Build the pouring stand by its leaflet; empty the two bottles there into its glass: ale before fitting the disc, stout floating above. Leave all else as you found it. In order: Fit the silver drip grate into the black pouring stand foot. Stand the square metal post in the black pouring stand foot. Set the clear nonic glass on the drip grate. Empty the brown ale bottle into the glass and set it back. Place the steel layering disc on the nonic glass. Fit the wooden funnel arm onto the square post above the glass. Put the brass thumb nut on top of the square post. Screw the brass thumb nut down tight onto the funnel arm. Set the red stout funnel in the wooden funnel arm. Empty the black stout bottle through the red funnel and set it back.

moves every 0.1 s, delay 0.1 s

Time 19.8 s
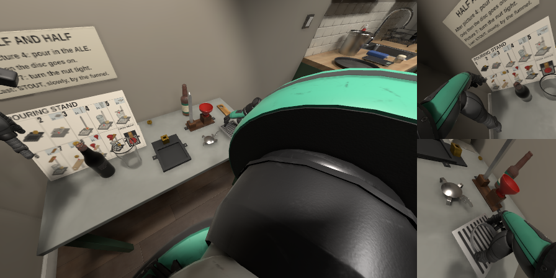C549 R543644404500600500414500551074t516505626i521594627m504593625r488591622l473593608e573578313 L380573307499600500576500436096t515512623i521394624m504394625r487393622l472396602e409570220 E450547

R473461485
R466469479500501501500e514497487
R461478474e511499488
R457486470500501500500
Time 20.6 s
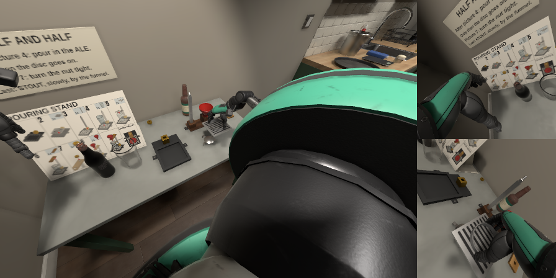C549 R514626387501600501415500553074t516505626i521594627m504593625r488591622l473593607e581578305 L380573307499600500576501436096t515512623i521394624m504394625r487393622l472396602e409570220 E450547

R453506471500501500500
R454509471
R454510471
R453512472500500501500t499527498m501484499
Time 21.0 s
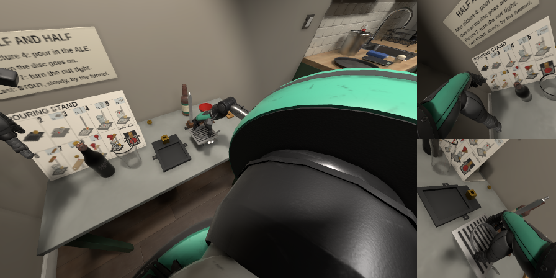C549 R495629375501600500416501554074t516505626i521594627m504593625r488591622l473593607e577582305 L380573307499600500576501436096t515512623i521394624m504394625r487393622l472396602e409570220 E450547

R453513473
R453514474500501501500
R453515476
R454515478
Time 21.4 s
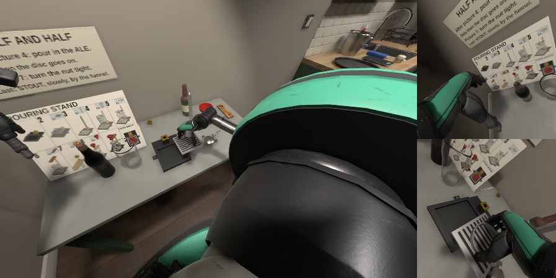C549 R476635364500600500416500555074t515505626i521594627m504594625r488591622l473593607e567588305 L380573307499600500577501436096t515512623i521394624m504394625r487393622l472396602e409570220 E450547

R458515480
R469511485
R481506491
R491502496
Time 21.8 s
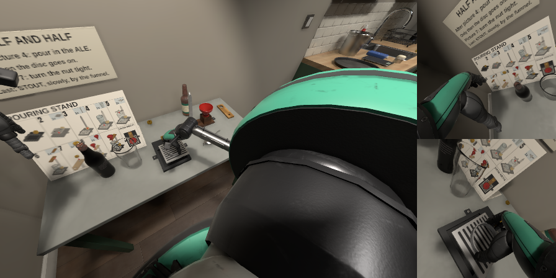C549 R460641356500600500416500555074t515505626i521594627m504594625r488591622l473593607e555595304 L380573307499600500577501436096t515512623i521394624m504394625r487393622l472396602e409570220 E450547

R497501498
hold
hold
hold
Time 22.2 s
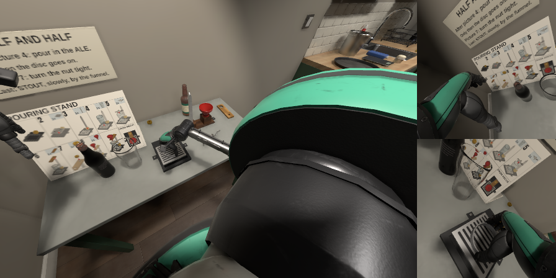C549 R457642355500600500416500555074t515505626i521594627m504594625r488591622l473593607e553596303 L380573307499600500576501436096t515512623i521394624m504394625r487393622l472396602e409570220 E450547

hold
hold
R500499500500501500500
R501500500
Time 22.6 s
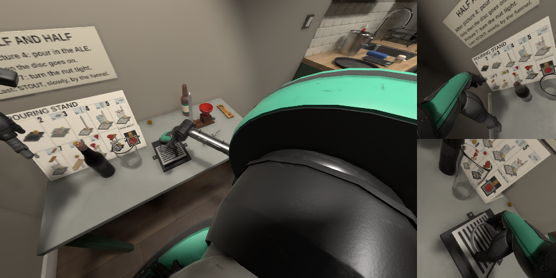C549 R457642355500600500416500555074t515505626i521594627m504594625r488591622l473593607e553596303 L380573307499600500576501436096t515512623i521394624m504394625r487393622l472396602e409570220 E450547

R501502500
R502503500501500499500
R502504500
R502504500501501500500t501527498m501483499
